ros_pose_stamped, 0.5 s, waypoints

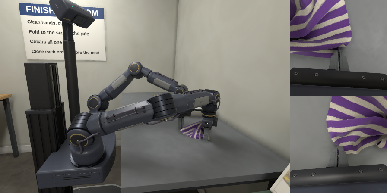R 655 -134 13, 4 5 -100, 59 81 6, 3. L 569 9 13, 6 0 -100, -99 -11 -6, 2. Base. Camera 221 -826 401, 15 96 -22, 99 -15 1
right_pose: {position: {x: 0.6547, y: -0.1341, z: 0.0133}, orientation: {x: 0.310, y: 0.950, z: 0.028, w: 0.012}}
right_gripper: {position: 0.0025}
left_pose: {position: {x: 0.5693, y: 0.0091, z: 0.0134}, orientation: {x: -0.745, y: 0.667, z: -0.021, w: 0.021}}
left_gripper: {position: 0.0022}
base: {forward: 0.0000, left: 0.0000, turn_left: 0.000}

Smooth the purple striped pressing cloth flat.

right_pose: {position: {x: 0.6543, y: -0.1336, z: 0.0191}, orientation: {x: 0.309, y: 0.951, z: 0.023, w: 0.009}}
right_gripper: {position: 0.0037}
left_pose: {position: {x: 0.5696, y: 0.0091, z: 0.0193}, orientation: {x: -0.744, y: 0.668, z: -0.018, w: 0.018}}
left_gripper: {position: 0.0037}
base: {forward: 0.0007, left: -0.0003, turn_left: 0.000}
